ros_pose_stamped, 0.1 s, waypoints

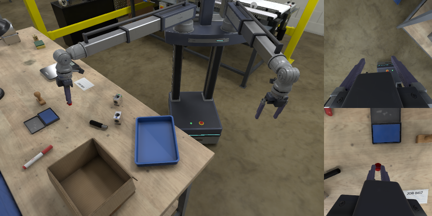R 658 -830 974, 11 -16 -98, -80 -61 1, 15. L 793 169 971, 0 0 -100, 0 -100 0, 80. Camera 1444 -356 1663, -72 2 -69, 2 100 0
right_pose: {position: {x: 0.6575, y: -0.8299, z: 0.9744}, orientation: {x: 0.892, y: -0.442, z: 0.087, w: 0.048}}
right_gripper: {position: 0.0150}
left_pose: {position: {x: 0.7932, y: 0.1687, z: 0.9707}, orientation: {x: -1.000, y: 0.000, z: 0.001, w: 0.001}}
left_gripper: {position: 0.0800}

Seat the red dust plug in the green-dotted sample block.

right_pose: {position: {x: 0.6407, y: -0.7433, z: 0.9796}, orientation: {x: 0.928, y: -0.344, z: 0.093, w: 0.108}}
right_gripper: {position: 0.0004}
left_pose: {position: {x: 0.7936, y: 0.1686, z: 0.9705}, orientation: {x: -1.000, y: 0.000, z: 0.000, w: 0.000}}
